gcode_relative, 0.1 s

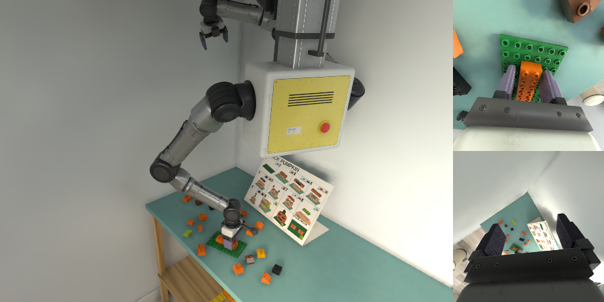R 548 118 806, 45 -27 -85, -2 -95 30, 94. L 83 174 26, 0 0 -100, -65 76 0, 46. Base. Camera -818 513 947, 85 -29 -44, -31 -95 2

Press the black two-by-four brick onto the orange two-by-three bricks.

T2 G91 G1 X0.9 Y-0.8 Z9.0
